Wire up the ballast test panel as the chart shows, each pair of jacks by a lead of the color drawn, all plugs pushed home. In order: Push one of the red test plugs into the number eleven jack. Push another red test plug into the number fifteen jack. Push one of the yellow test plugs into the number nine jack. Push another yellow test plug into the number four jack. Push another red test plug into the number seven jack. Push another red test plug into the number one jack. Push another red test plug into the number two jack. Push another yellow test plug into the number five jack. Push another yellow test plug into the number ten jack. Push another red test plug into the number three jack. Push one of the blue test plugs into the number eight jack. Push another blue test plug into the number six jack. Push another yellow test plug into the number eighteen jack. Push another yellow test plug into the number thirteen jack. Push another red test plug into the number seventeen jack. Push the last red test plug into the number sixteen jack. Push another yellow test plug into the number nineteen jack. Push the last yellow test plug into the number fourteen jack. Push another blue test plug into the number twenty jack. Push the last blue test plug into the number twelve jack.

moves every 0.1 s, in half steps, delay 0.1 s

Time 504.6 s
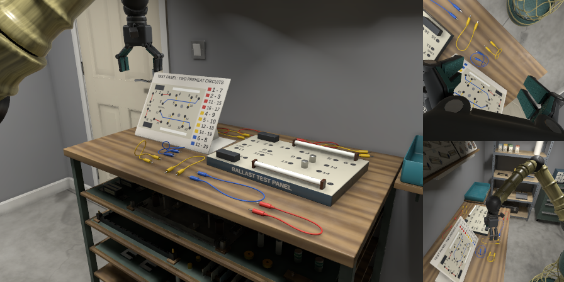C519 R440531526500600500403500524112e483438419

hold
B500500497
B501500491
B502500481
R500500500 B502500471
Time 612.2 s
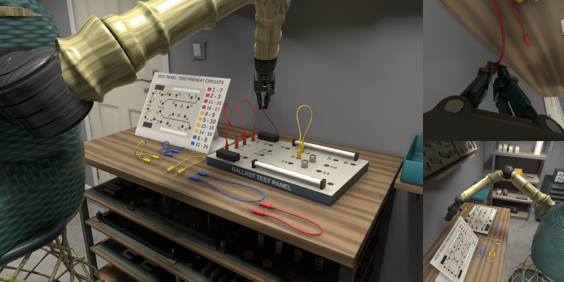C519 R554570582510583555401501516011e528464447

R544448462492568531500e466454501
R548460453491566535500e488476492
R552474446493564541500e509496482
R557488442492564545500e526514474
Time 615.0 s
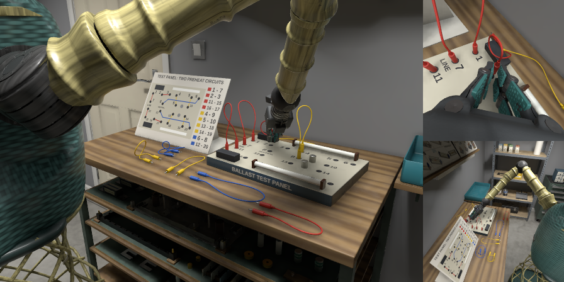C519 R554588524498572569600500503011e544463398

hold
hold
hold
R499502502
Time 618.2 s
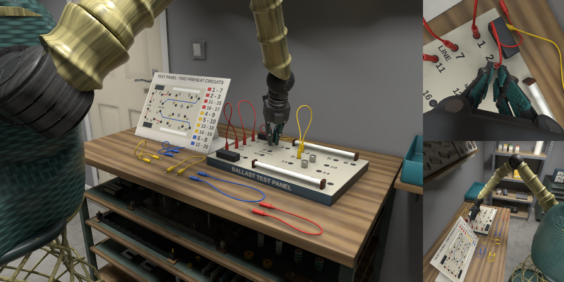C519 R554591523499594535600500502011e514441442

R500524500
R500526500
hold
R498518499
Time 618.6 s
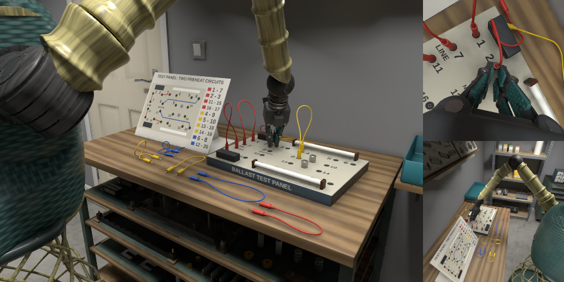C519 R554593523500593536600500502011e516443441

hold
hold
R498508499
R498502499494500501515
R498500499
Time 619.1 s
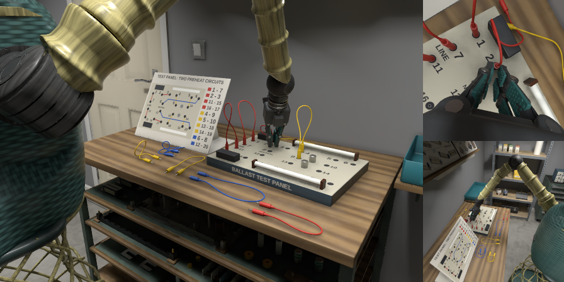C519 R554593523499593536600500502011e516443441

hold
R499498502
R500496500
R499480494
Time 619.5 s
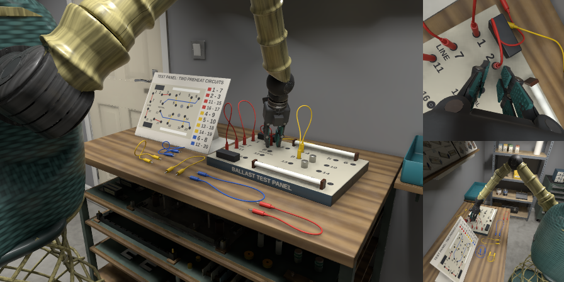C519 R554593523499594534600500502026e515442442

R500456486
R499424476
R500400467497496501500
R503386463486486500500e435430474
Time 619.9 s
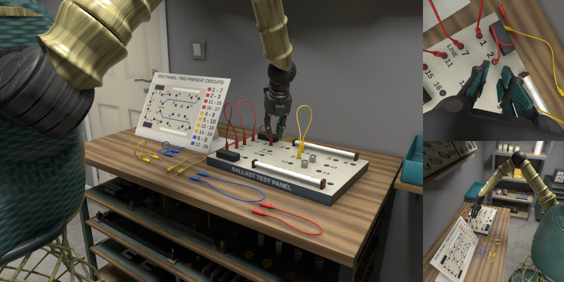C519 R554581519499594534600500503026e511435438

R509382468475478498500e423438500
R533390479467472495500
R562404490466468494500
R592434503464466493500
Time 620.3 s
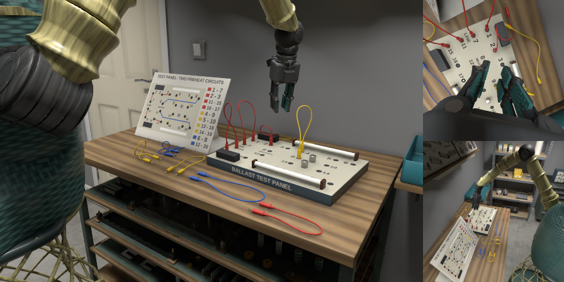C519 R559556513497599517598499520026e496423436

R613462510463466490500
R619492516464466486500
R617514519466466482500e535584578
R609538516467466481500
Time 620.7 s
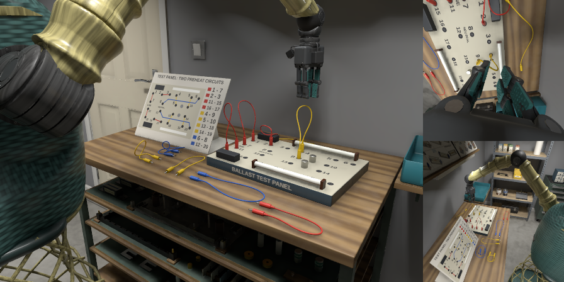C519 R583549515504599491590500544026e498432450

R603558515470468480500
R597568516472466477500
R593568518472466474500
R590568516474466474500
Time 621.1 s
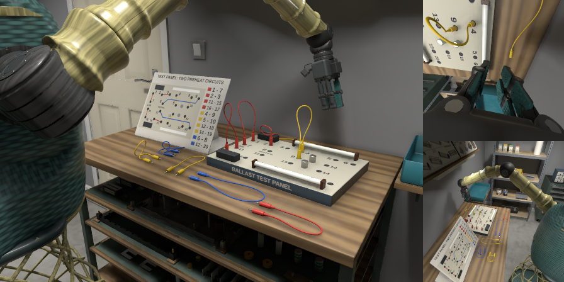C519 R605561518522594473576501565026e505452465

R584570514477466473500
R562570512480470475500
R535566509485476478500
R513550506491484485500e489534528
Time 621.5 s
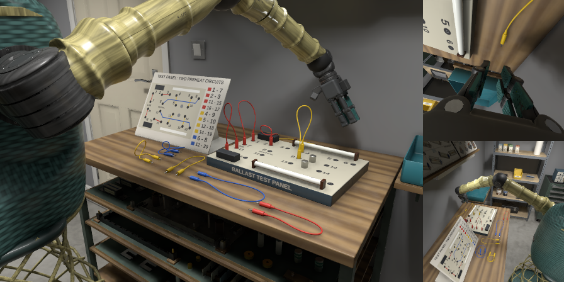C519 R620576521544583466560501580026e507472477

R503534502495492489500
R500520500499496494500
hold
hold
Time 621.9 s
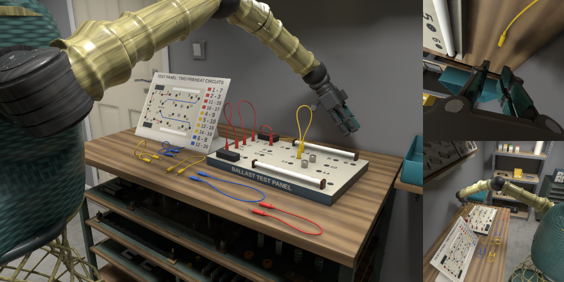C519 R621583521551579466555500583026e505477482

hold
hold
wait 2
R496514502
R492532504
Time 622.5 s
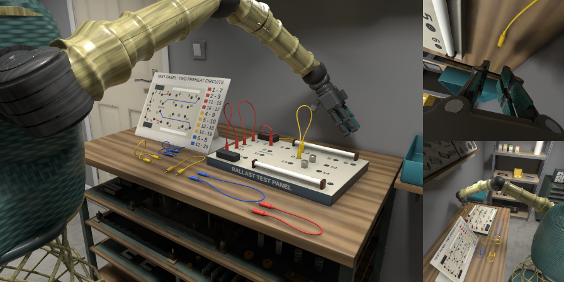C519 R621583521551579466555500583026e505477482

R491548506500502500500
R490556508
R491554506500502500500
R493546503
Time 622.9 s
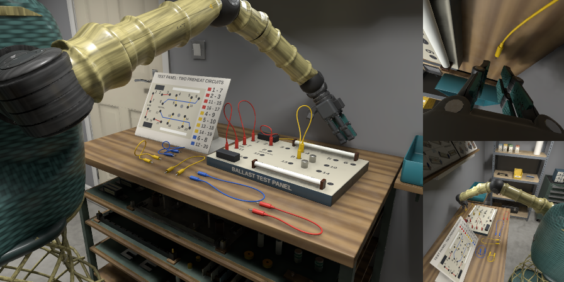C519 R620592522551579466556500583026e505483484

R496536502
R499530502
R500520500
R500512500
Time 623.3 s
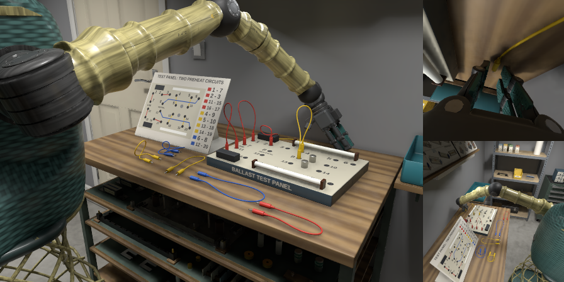C519 R619601523550579465557500582026e506489486

hold
hold
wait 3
R498500499
R498496499500500500490
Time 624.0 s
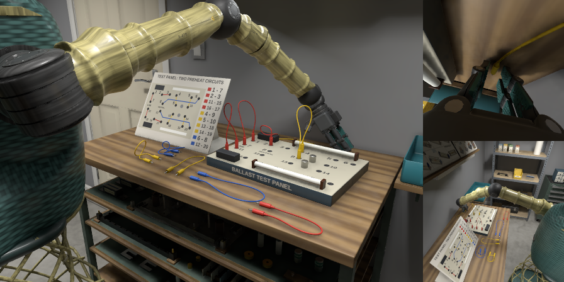C519 R619602523551579465557500582026e506490486

R500496500500500500474
hold
hold
R497496501
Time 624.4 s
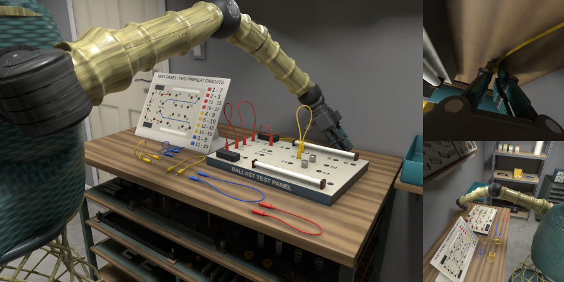C519 R619602523550579465557500582011e506490486

R498482499
R501464498502502501500
R512440493514508507500e524448460
R520422487532518514500e547424428
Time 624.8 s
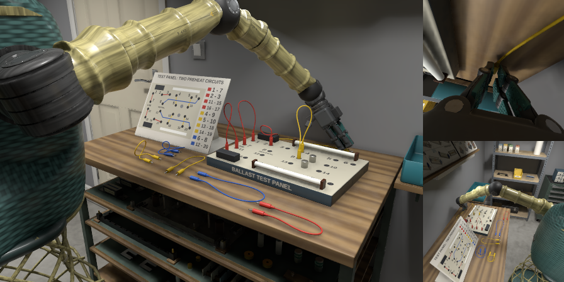C519 R619597523549580466557499582011e506487486

R530416479550526523500e564414396
R535418475562530529500e566422388
R539420473569530533500e562434388
R544420474571530534500e559450388
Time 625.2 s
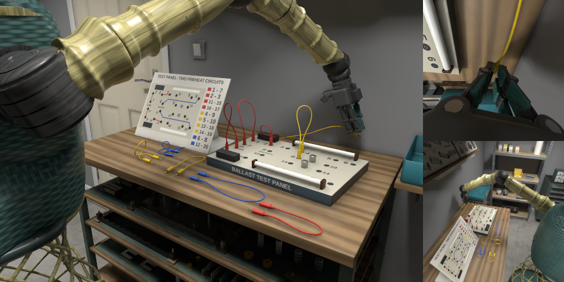C519 R626579519530595492574482565011e517471467

R550424475571530534500e565474387
R553430470566528534500e572492375
R527450451562530533500
R489470433555530534500
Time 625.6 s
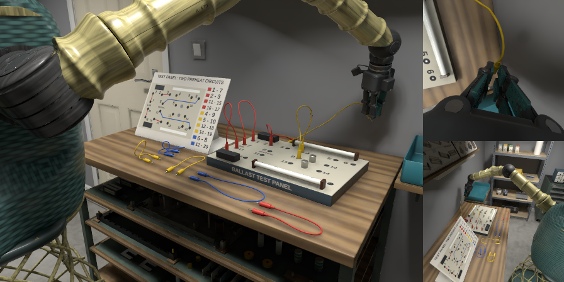C519 R636564513509593535591478536011e530464444

R447486432547532531500
R417496441537534527500
R403506448528536523500
R402510452521536519500
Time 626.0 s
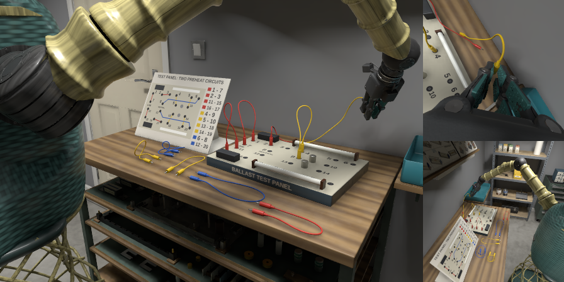C519 R623562499504579561599490506011e536453411

R405520452517536514500
R409532452511534509500
R429560463506524506500
R455584478503510502500
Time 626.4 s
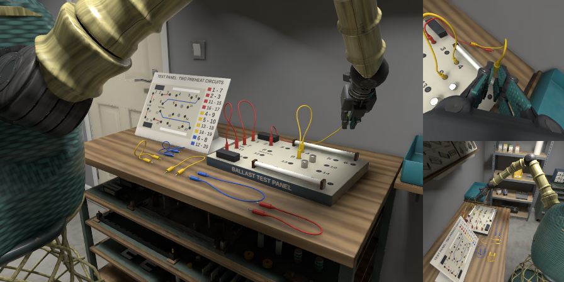C519 R604568489515572568598499479011e533445386

R476590489
R492574495500500500500
R494550498
R494528498
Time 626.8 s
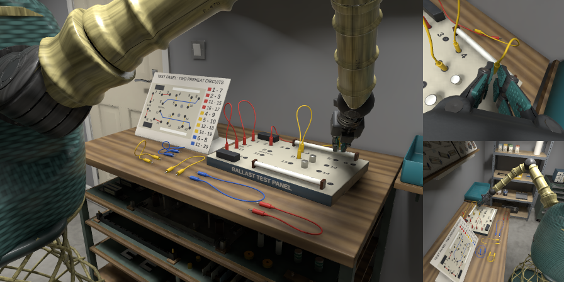C519 R599585486516572568597500477011e541458377

R494512501
R498504499
hold
hold
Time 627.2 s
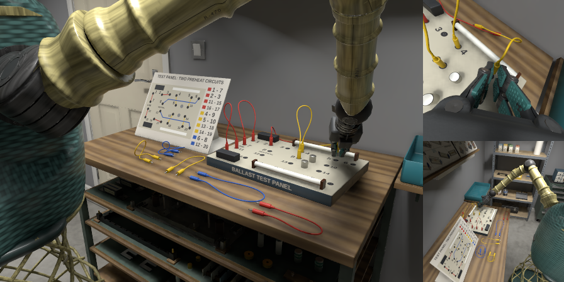C519 R599588486516572568597500477011e543461375

hold
hold
hold
hold
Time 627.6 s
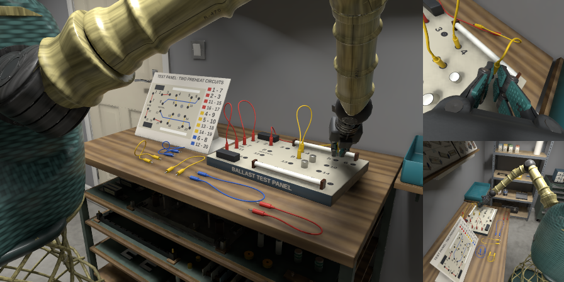C519 R599588486516572568597500477011e543461375

hold
hold
hold
hold
